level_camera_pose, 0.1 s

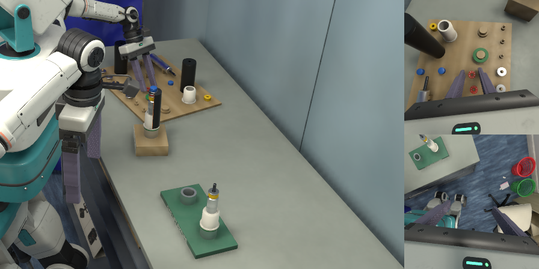R -156 713 883, 0 100 0, -12 0 -99, 128. L -91 1076 1858, 34 89 -29, -65 0 -76, 40. Base. Camera 1864, 5 56 82, 100 -10 0
R461678471500600500488500401128 L477769715534589471435500424040 B500500500

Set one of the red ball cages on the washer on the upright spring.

L477770715534589471435500424040
